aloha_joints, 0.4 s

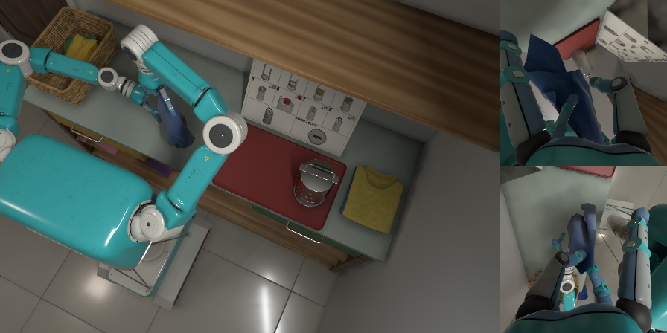R joints 122 50 -70 92 125 -105 -68, 379 -109 384, 0 0 -100, -80 60 0, 0, tips 0 -5 123, 83 0 119, 0 3 123, -83 0 119. L joints 83 49 -87 109 -20 9 30, 433 -45 163, 6 -95 -31, 95 15 -27, 28, tips 0 21 123, 96 0 108, 0 -21 123, -96 0 109. Torso joints 379. Base. Camera -44 -583 1330, 31 14 -94, 40 -92 0
[1.451, 0.857, -1.510, 1.904, -0.356, 0.157, 0.518, 0.22, 0.000, 0.021, 0.123, 0.096, 0.000, 0.108, 0.000, -0.021, 0.123, -0.096, 0.000, 0.109, 2.134, 0.875, -1.228, 1.611, 2.190, -1.838, -1.182, 0.00, 0.000, -0.005, 0.123, 0.083, 0.000, 0.119, 0.000, 0.003, 0.123, -0.083, 0.000, 0.119, 0.379, 0.000, 0.000, 0.000]

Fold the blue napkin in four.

[1.452, 0.848, -1.513, 1.898, -0.356, 0.154, 0.519, 0.23, 0.000, 0.021, 0.124, 0.096, 0.000, 0.109, 0.000, -0.021, 0.123, -0.097, 0.000, 0.109, 2.134, 0.875, -1.228, 1.611, 2.190, -1.838, -1.183, 0.00, 0.000, 0.022, 0.102, 0.085, 0.000, 0.117, 0.000, -0.032, 0.088, -0.085, 0.000, 0.117, 0.379, 0.000, 0.000, 0.000]
